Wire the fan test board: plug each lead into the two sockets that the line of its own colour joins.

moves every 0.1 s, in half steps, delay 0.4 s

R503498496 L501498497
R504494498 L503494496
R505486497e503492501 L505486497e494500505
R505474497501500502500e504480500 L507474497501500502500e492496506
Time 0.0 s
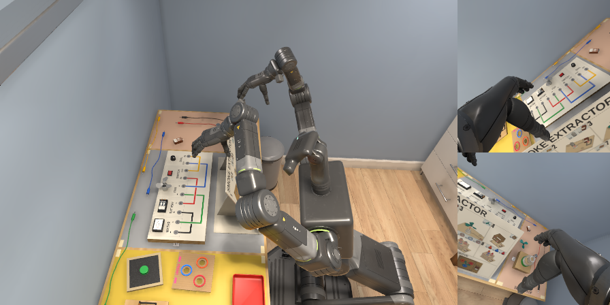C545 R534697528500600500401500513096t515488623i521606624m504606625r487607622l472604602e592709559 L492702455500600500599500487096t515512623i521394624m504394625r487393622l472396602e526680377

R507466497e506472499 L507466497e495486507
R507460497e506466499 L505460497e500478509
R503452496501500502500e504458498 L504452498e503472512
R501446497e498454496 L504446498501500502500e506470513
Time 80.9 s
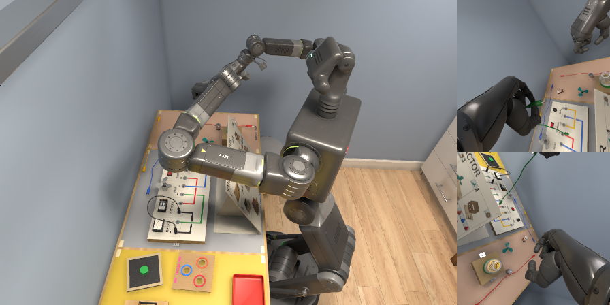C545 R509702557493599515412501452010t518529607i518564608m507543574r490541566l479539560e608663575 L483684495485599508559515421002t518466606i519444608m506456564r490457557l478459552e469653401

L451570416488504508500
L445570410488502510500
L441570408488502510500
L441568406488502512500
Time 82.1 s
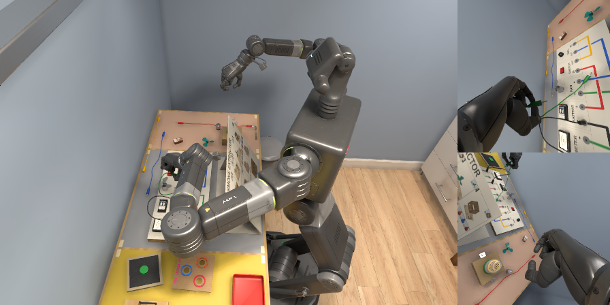C545 R509702557493599515412501452010t518529607i518564608m507543574r490541566l479539560e608663575 L452731443463592485552507415001t518466606i519444608m506456565r490458557l478459552e480673351

L507572460494498510500e512524492
L509566468494498508500
L509558478496500506500
L510550486496500504500
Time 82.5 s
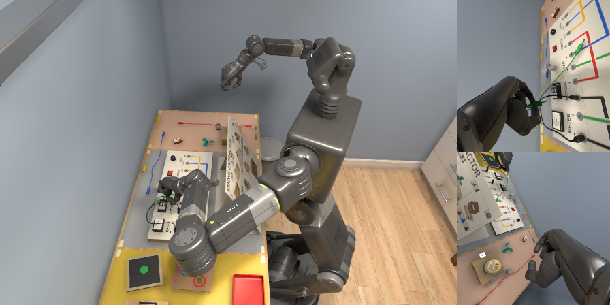C545 R509702557493599515412501452010t518529607i518564608m507543574r490541566l479539560e608663575 L450748430456587479553506415001t518466606i519444608m506456565r490458557l478459552e486679345

L506534492
hold
hold
hold
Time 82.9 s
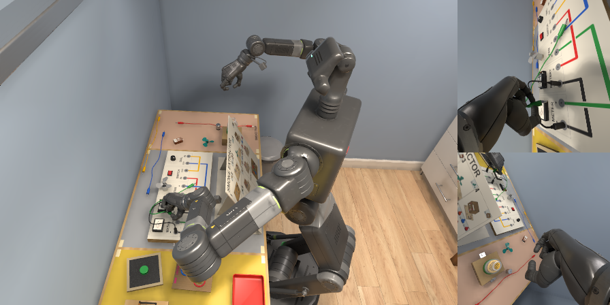C545 R509702557493599515412501452010t518529607i518564608m507543574r490541566l479539560e608663575 L452761424452584476553506415001t518466606i519444608m506456565r490458557l478459552e487684345

hold
hold
hold
hold
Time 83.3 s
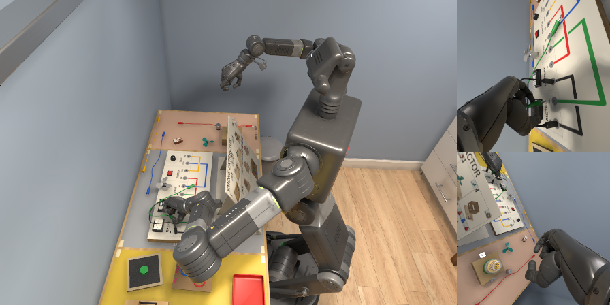C545 R509702557493599515412501452010t518529607i518564608m507543574r490541566l479539560e608663575 L452763424452584475553506415001t518466606i519444608m506456565r490458557l478459552e487685346

hold
hold
hold
L500510500
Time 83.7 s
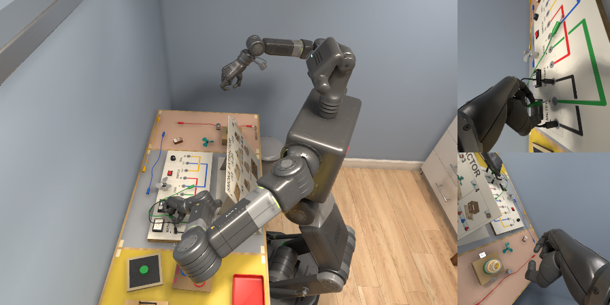C545 R509702557493599515412501452010t518529607i518564608m507543574r490541566l479539560e608663575 L452763424452584475553506415001t518466606i519444608m506456565r490458557l478459552e487685346

L500518500
L500512500
hold
hold
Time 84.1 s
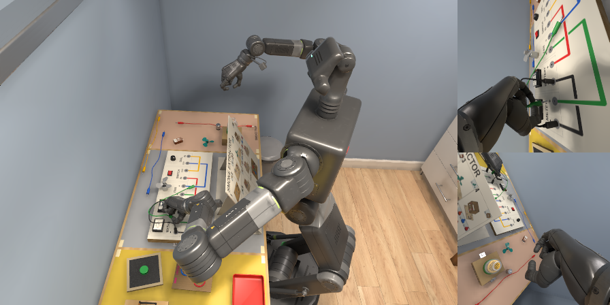C545 R509702557493599515412501452010t518529607i518564608m507543574r490541566l479539560e608663575 L452764424452584475553506416001t518466606i519444608m506456565r490458557l478459552e487686346

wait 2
L500504500
L500510498
L500510498
L500510500
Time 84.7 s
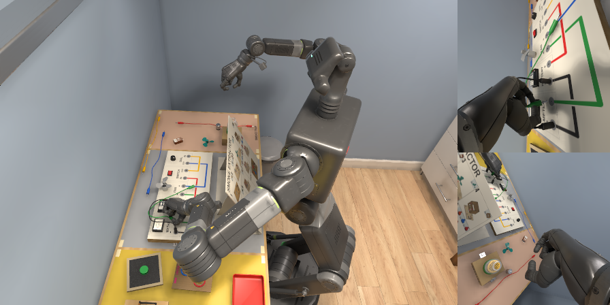C545 R509702557493599515412501452010t518529607i518564608m507543574r490541566l479539560e608663575 L452765424452584475553506416001t518466606i519444608m506456565r490458557l478459552e487686346

L504506500
L508504500
L510502500
L510500502
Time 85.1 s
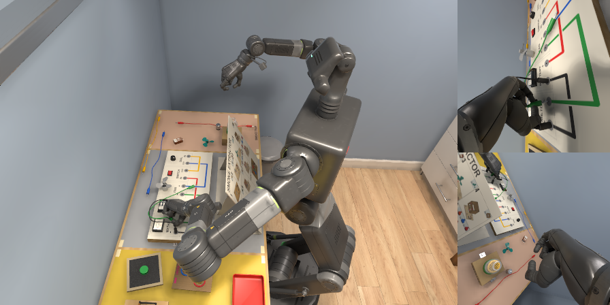C545 R509702557493599515412501452010t518529607i518564608m507543574r490541566l479539560e608663575 L452768424452584475553506415001t518466606i519444608m506456565r490458557l478459552e487688347

L512498504i501505498m500499499
L512498504t501495497i501506497
L514500504500500502500t501494497i501507497r500499499l500500499
L514500504498500502500t501493496i502508496m500500499
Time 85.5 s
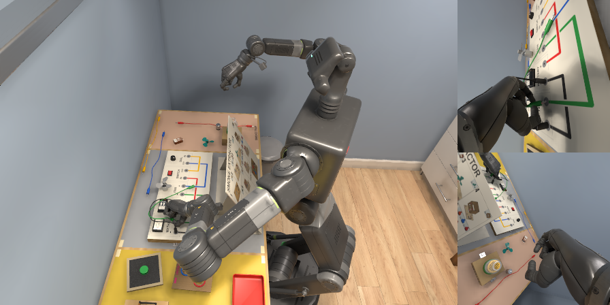C545 R509702557493599515412501452010t518529607i518564608m507543574r490541566l479539560e608663575 L453768424451584475553506416001t517466606i519444608m506456565r490458557l478459552e487688347

L514498504t501492496l500499499
L514500504t501491496i502510495m500500499e494500508
L510502500
L504504498
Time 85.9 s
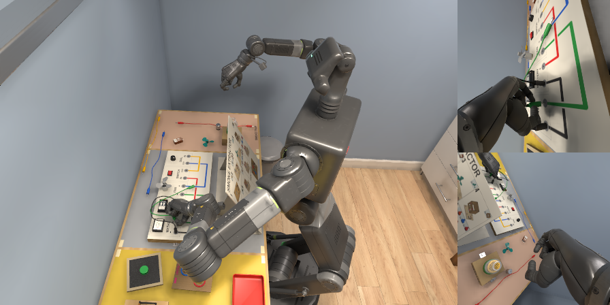C545 R509702557493599515412502452010t518529607i518564608m507543574r490541566l479539560e608663575 L456768425451583475553506416002t517466606i518443608m506455564r490457556l478459551e487689348

L504506498500500500500
L504508498
hold
hold
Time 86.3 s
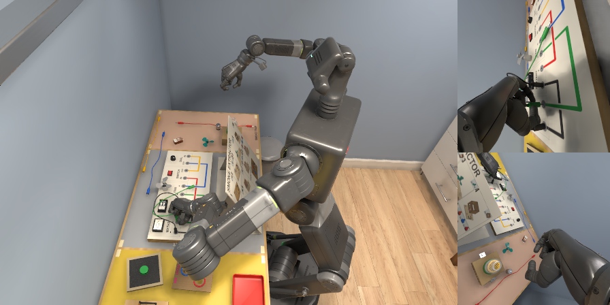C545 R509702557493599515412501452010t518529607i518564608m507543574r490541566l479539560e608663575 L457768426450583475553506416001t517465606i519443609m506455563r490457556l478458551e486689348

hold
hold
hold
hold
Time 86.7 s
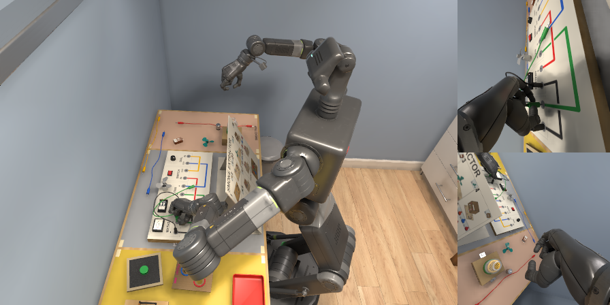C545 R509702557493599515412501452010t518529607i518564608m507543574r490541566l479539560e608663575 L457768426450583475553506416001t516465606i519443609m506455563r490457556l478458551e486690349

hold
hold
hold
hold
hold
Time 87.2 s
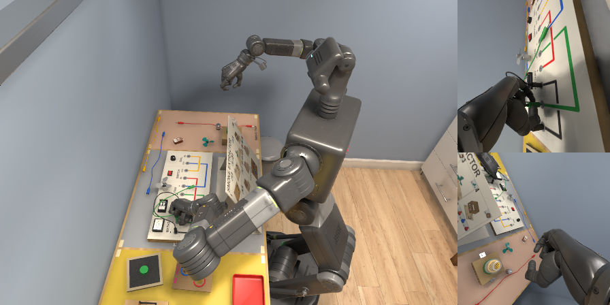C545 R509702557493599515412501452010t518529607i518564608m507543574r490541566l479539560e608663575 L457769426450583475553506416001t517465606i519443609m506455563r490457556l478458551e486690349

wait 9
L500504498t502485492i503516489m500500501r500500501l501501501
L500510498502500502500t504478486i505522483
L502514498t504477485i505524482
L502516498502500502500r500500499
L500516496502500502500i506524481m500500499l500499499
L500518496502500500500
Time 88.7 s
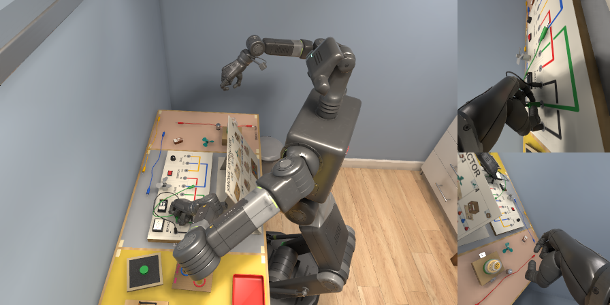C545 R509702557493599515412501452010t518529607i518564608m507543574r490541566l479539560e608663575 L457769426450583475553507416001t516465606i519443609m506455563r490457556l478458551e486690349

L500520496502500500500
L498518496504500502500
L500514498
L498516498
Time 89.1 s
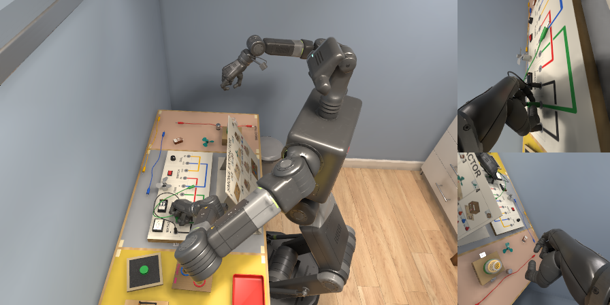C545 R510702557493599515412501452010t518529607i518564608m507543574r490541566l479539560e608663575 L457769426448582477553510416001t516465605i518443609m506455563r490457556l478458551e487691348

L498518496
hold
L498520496500500496500
hold
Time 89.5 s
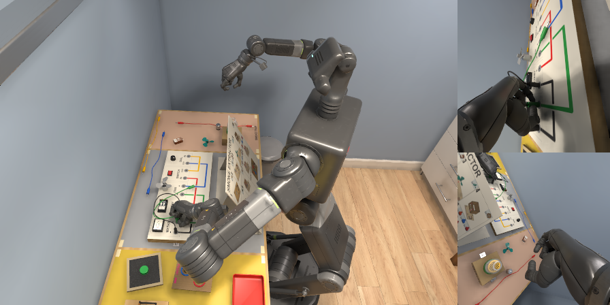C545 R510702557493599515412501452010t518529607i518564608m507543574r490541566l479539560e608663575 L457771426447582479553513416001t516465605i518443609m506455563r490457556l478458551e488692348

hold
L498522494
hold
hold
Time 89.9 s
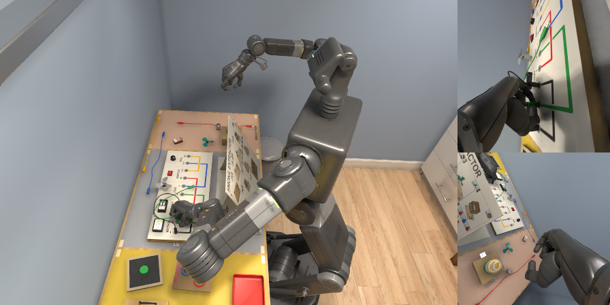C545 R510702557493599515412501452010t518529607i518564608m507543574r490541566l479539560e608663575 L457771426448583480553513416001t516465605i518443609m506455563r490457556l478458551e488691348

L498494498t505479488i505522484m500500501r500500501l500500501
L498488496t504489495i503512491m500501505r500501502l501502504
L498488496t502501500i500498497m500503508r500501505l501502506
L500488498t501506502i500493498m500501508r500502505l501502507
L500474500t500507502i499492499m500500506r500501504
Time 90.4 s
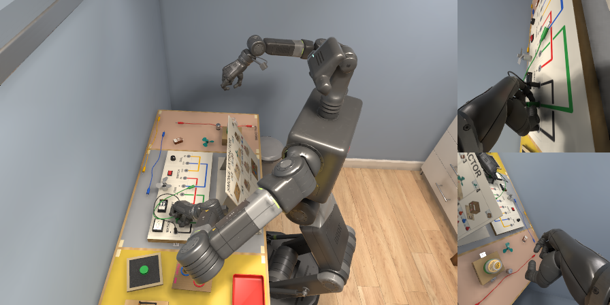C545 R510702557493599515412501453010t518529607i518564608m507543574r490541566l479539560e608663575 L457770426449584480553512416001t516464606i518443610m506455563r490457556l478458551e488691347

L500458500500500500500t499506501i499493500m500500506l501501503
L498442504502502494500t500502499i500498500m499499506r500500502l500500502
L494432506504502490500t500500499m500499503r500500502l500500501
L484424513507500484500t500499499i500502500m500499500r500500502
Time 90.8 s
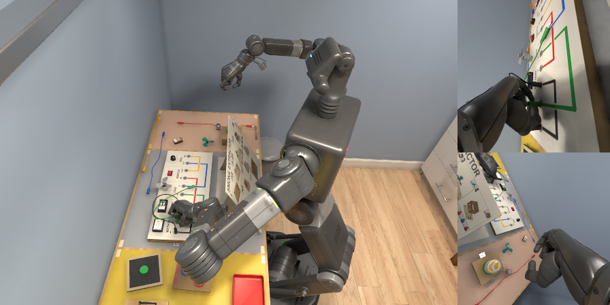C545 R509702557493599515412501452010t518529607i518564608m507543574r490541566l479539560e608663575 L457768425449583479553512416007t518469607i518437607m507457571r490459562l479461558e488690346

L479424519511498476500r500500502e496448488
L477432531515496470500
L481450545517496465500r500501501
L498482558519494463500r500501501
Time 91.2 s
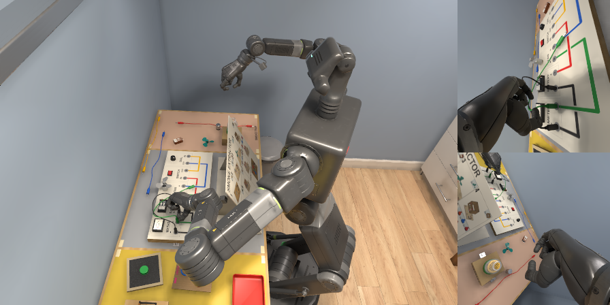C545 R509702557493599515412501452010t518529607i518564608m507543574r490541566l479539560e608663575 L456754427455587482553510416010t518471607i518435608m506456575r490459564l478461560e489682342

L514510566521492461500
L528532569521492461500
L534540567523492463500
L538542565523492463500e481528543
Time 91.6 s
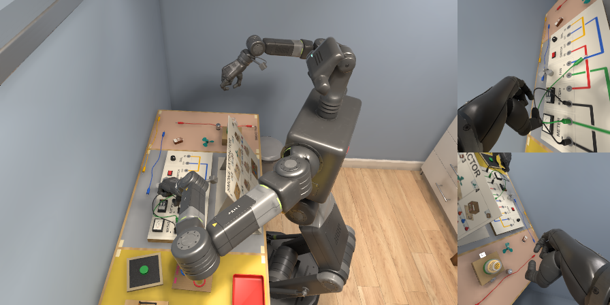C545 R509702557493599515412502452010t518529607i518564608m507543574r490541566l479539560e608663575 L454745437478597492558507419009t517470606i518436608m506456574r490460566l478461560e485676345

L536538563523490465500
L530526561521490469500
L526514559519492473500
L516510552517492479500
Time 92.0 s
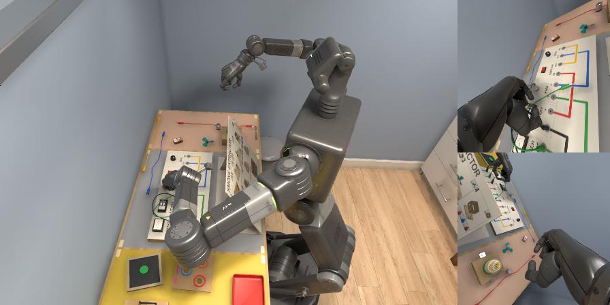C545 R509702557493599515412502452010t518529607i518564608m507543574r490541566l479539560e608663575 L461753452506600508564502423009t517470606i518436608m506456574r490460566l478461560e480681354

L509516542513492482500
L503526524508494490500
L500530508504496498500
L500522500
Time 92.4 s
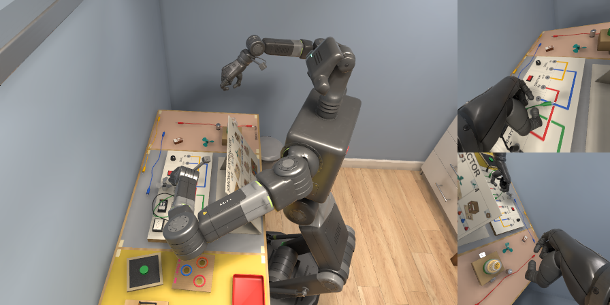C545 R509702557493599515412501452010t518529607i518564608m507543574r490541566l479539560e608663575 L467757466525594523569499428009t517470606i518436608m506456574r490460566l478461560e478687362

hold
hold
hold
hold
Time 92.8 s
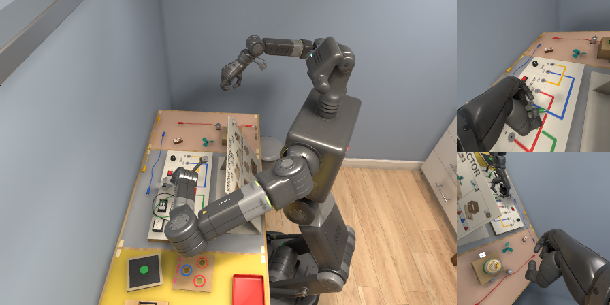C545 R509702557493599515412501452010t518529607i518564608m507543574r490541566l479539560e608663575 L468763469529592527572498430009t517470606i518436608m506456574r490460566l478461560e478692365

hold
L500500496
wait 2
L502498498
hold
L502502498t500502500i500499500
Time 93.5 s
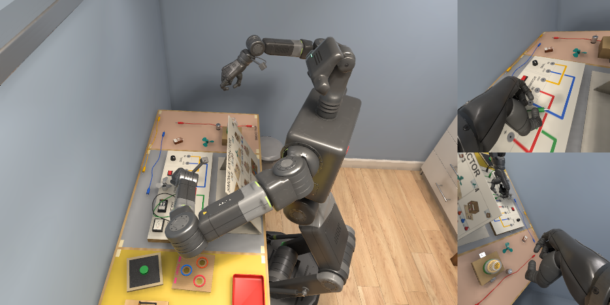C545 R509702557493599515412501452010t518529607i518564608m507543574r490541566l479539560e608663575 L468763469528592527572498430009t517470606i518436608m506456574r490460566l478461560e478692365

L504520500
L504538500502500502500
L504536500i500499500
L502524498e502510506
L502514500
L500514500
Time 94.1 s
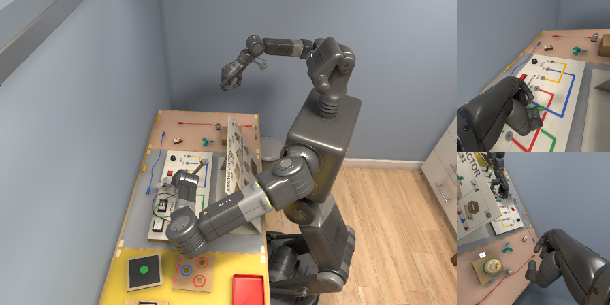C545 R509702557493599515412501452010t518529607i518564608m507543574r490541566l479539560e608663575 L468767469528592527571499430011t517472606i518435608m506456574r490460566l478461560e479695365

L500514498
L500508498
hold
L500500498
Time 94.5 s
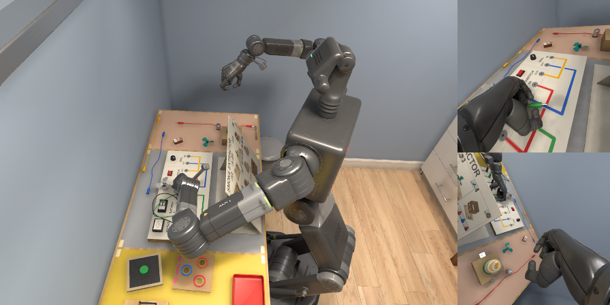C545 R509702557493599515412501452010t518529607i518564608m507543574r490541566l479539560e608663575 L468772469528592528572499430012t517472606i518434608m506456574r490460566l478461560e480697367

hold
hold
Lt500497500i500503500
L502500498t500495500i500505500
hold
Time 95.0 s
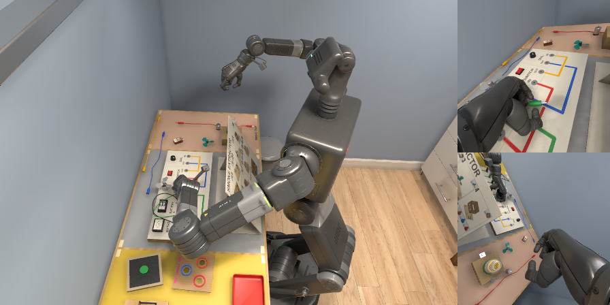C545 R509702557493599515412501452010t518529607i518564608m507543574r490541566l479539560e608663575 L468774469528592528572500430012t517472606i518434608m506456574r490460566l478461560e480698367

L502502498i501505500
Li501505500
Lt500499500i501505500
Li500502500
L500504498t500499499i500502499m500500499
Lt500496498i500504498m500500497r500500497l501500497
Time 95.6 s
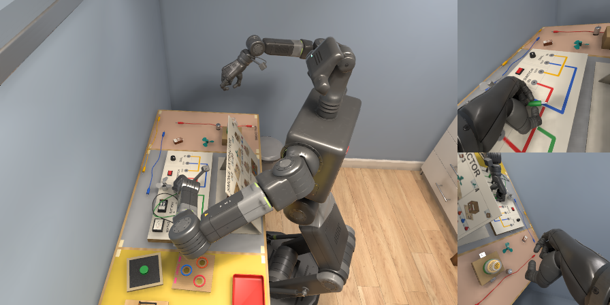C545 R509702557493599515412501452010t518529607i518564608m507543574r490541566l479539560e608663575 L468774469527592528572500430004t518467606i518440608m506456574r490460566l478461560e480698367

L502502498t501494497i501506497
Lt500494497m500500497r500500497
Lt500493497i501507497m500500497r500500497l501500497
Lm500500497r500500497
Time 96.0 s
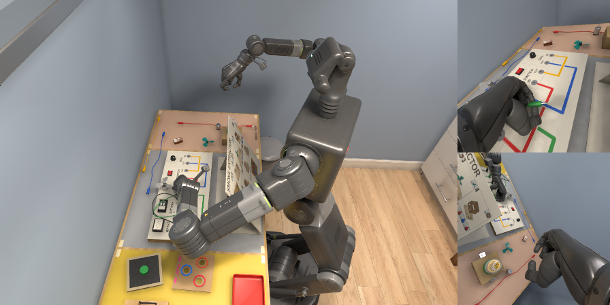C545 R509702557493599515412501452010t518529607i518564608m507543574r490541566l479539560e608663575 L468774469527592528572500430003t518467606i519442607m506456574r490460566l478461560e480698367

Lm500500497
Lt500493497m500500497r500500497l500500498
L500496498
L500482496496504504500m500500497r500499497l500500498
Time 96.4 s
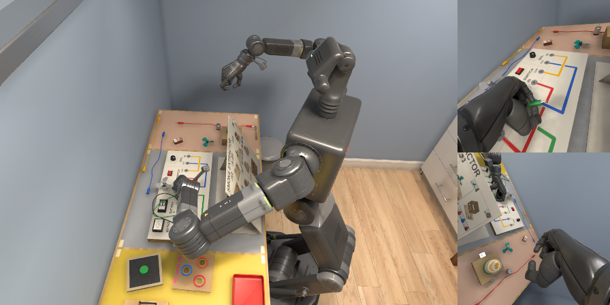C545 R509702557493599515412501452010t518529607i518564608m507543574r490541566l479539560e608663575 L468774469527592528572500430001t518466605i519443607m507456570r490460562l479461556e480698367

L498466496494506508500t500494498i501506498m500500497l500499498
L494452496490510514500t500497499i501504499
L494448494485514519500i501503499m500499499r499498499
L494450494483516523500l500499500
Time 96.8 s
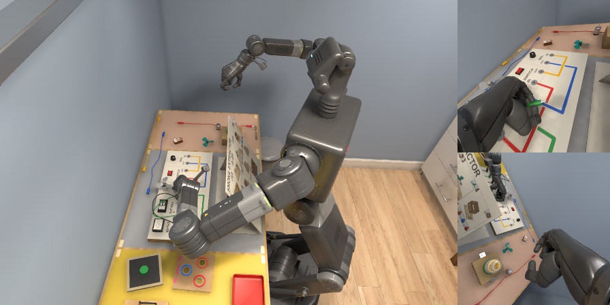C545 R509702557493599515412501452010t518529607i518564608m507543574r490541566l479539560e608663575 L468773469527592527571499430001t518466606i519443607m507456567r490460559l479461553e480697367

L492458492483516525500
L488468492483516525500
L486478490483516525500m500500501r500500501
L486484490485518526500l500500501
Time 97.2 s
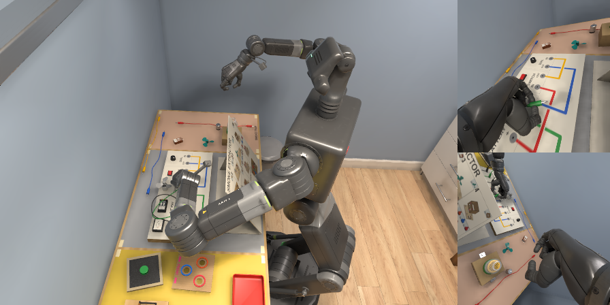C545 R509702557493599515412501452010t518529607i518564608m507543574r490541566l479539560e608663575 L466764468518597517565501424002t518466606i519443608m507456564r490459557l479460552e477690367

L486486488485518528500e492482508
L486488488487516528500e494486506
L486488488487516528500e496490504
L488488488489516528500e498492500
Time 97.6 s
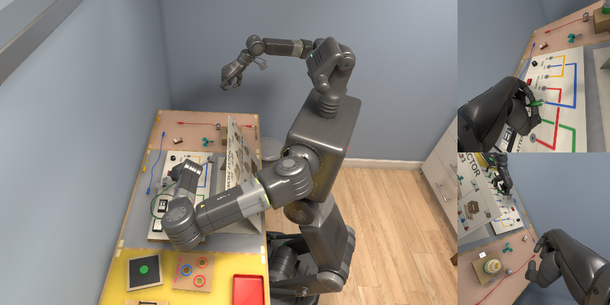C545 R509702557493599515412501452010t518529607i518564608m507543574r490541566l479539560e608663575 L463758466501600503555502417002t518466606i519443608m507455564r490458557l478459552e475686368

L486488486489516528500
L485492484491514528500
L486500486491516528500
L490518488491514528500
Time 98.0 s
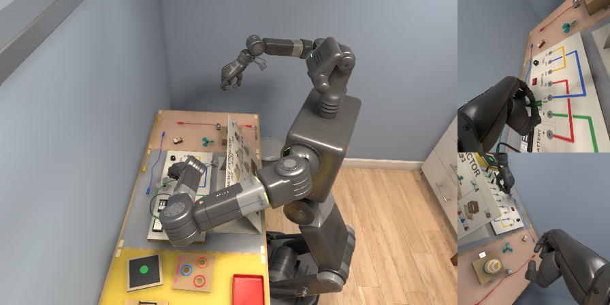C545 R509702557493599515412501452010t518529607i518564608m507543574r490541566l479539560e608663575 L459756464480598494544504410002t518466606i519443608m507455565r490458558l478459553e474683369

L494532492493512526500
L498538494497510520500
L500534496498508514500l501500500
L502520498
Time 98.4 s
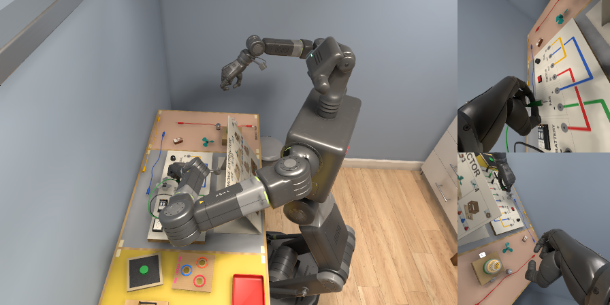C545 R509702557493599515412501452010t518529607i518564608m507543574r490541566l479539560e608663575 L455755461459591491532505405002t518466606i519443608m507455565r490458558l478459553e475685369

L502506498500502502500
hold
L502498498
L502500498
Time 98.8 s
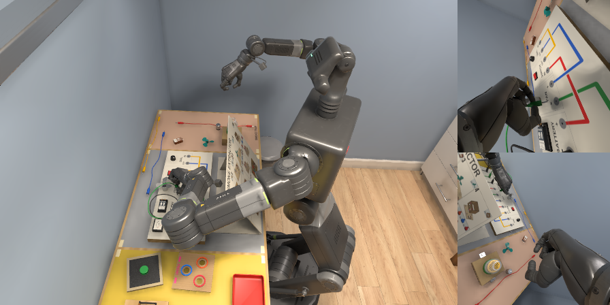C545 R509702557493599515412501452010t518529607i518564608m507543574r490541566l479539560e608663575 L454762460446584492525506403002t518466606i519443608m507455565r490458558l478459553e476690369

L498508498
L494516500
L496512500
hold
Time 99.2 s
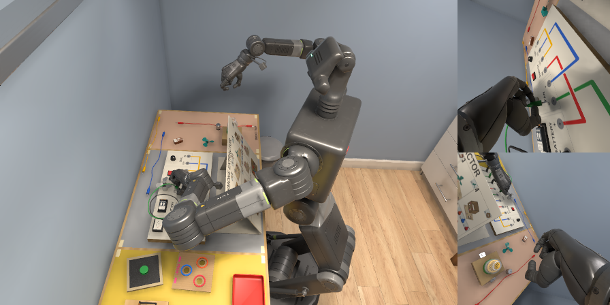C545 R509702557493599515412501452010t518529607i518564608m507543574r490541566l479539560e608663575 L454763460446584492524506403002t518466606i519443608m507455565r490458558l478459553e476690369

hold
hold
hold
L498504500
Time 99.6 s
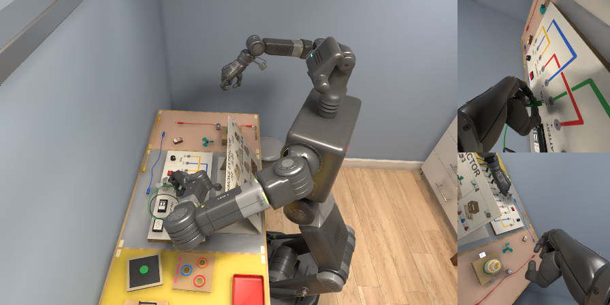C545 R509702557493599515412501452010t518529607i518564608m507543574r490541566l479539560e608663575 L453765460446584492524506403002t518466606i519443608m507455565r490458558l478459553e476692370

L496510502
L498510500e498502508
L500508498
L504506498
L508504498
L510500498
L510500498
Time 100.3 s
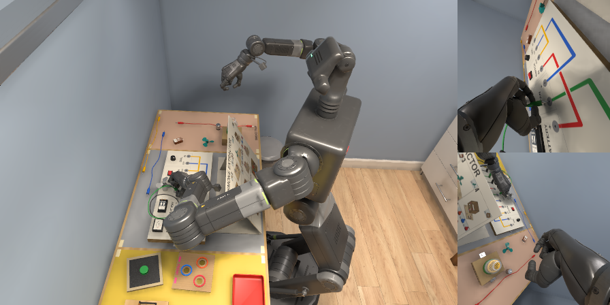C545 R509702557493599515412501452010t518529607i518564608m507543574r490541566l479539560e608663575 L452768461446584492524506403002t518466606i519443608m507455565r490458558l478459553e476692371

L512498496
L514496496500500502500t501496498i500504498m500500499r500499499l500500499
L514496498t501495497i500505497
L514498498t502494497i501506497m500500498r500499498
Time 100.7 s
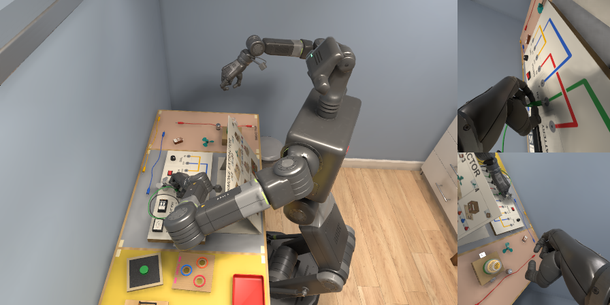C545 R509702557493599515412501452010t518529607i518564608m507543574r490541566l479539560e608663575 L454768461446584492524506403002t518466606i519443608m507455565r490458558l478459553e477693371

L514498498t502493497
L514498498498498502500t501494498i501507497l500499499
L510502498t501493497i501508496
L504504498500500500500t501492496i502509495
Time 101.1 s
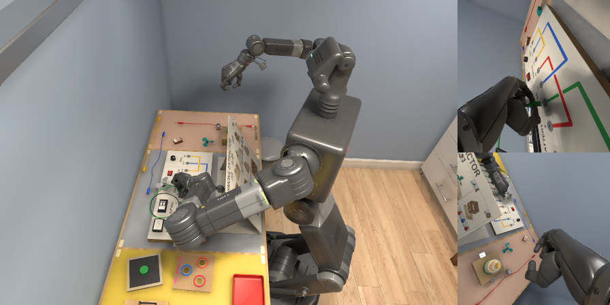C545 R509702557493599515412501452010t518529607i518564608m507543574r490541566l479539560e608663575 L456768460445583492524507403002t517466606i518443608m507455564r490457557l478459552e477694370

L500506498i502510495
L500506498
hold
hold
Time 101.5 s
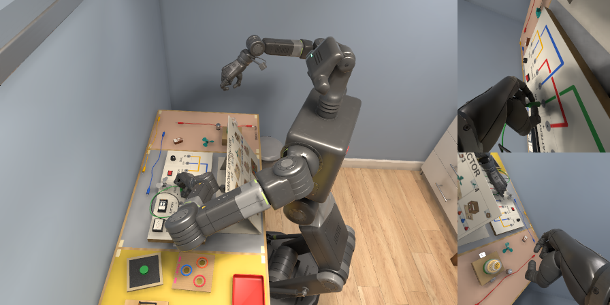C545 R509702557493599515412501452010t518529607i518564608m507543574r490541566l479539560e608663575 L458768460444583491525506403002t517465606i518443608m507455563r490457556l478458551e477695371

hold
hold
hold
hold
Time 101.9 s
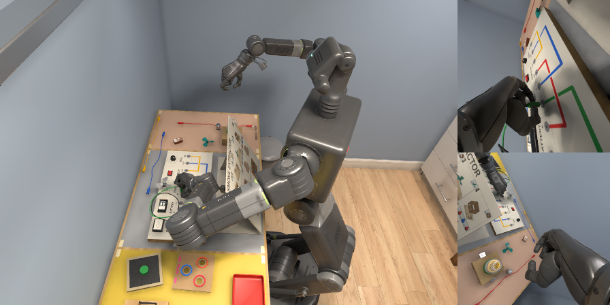C545 R509702557493599515412501452010t518529607i518564608m507543574r490541566l479539560e608663575 L458768460445583491525506403002t517465606i519443608m507455563r490457556l478458551e477695371

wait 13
L500504498t502488494i503513492m500500501l501501501
L500510498t503480489i504519487r500500501
L500514498t504477485i506523483
L500514498502500500500
L502516498t504477485m500500499r500500499l500499499
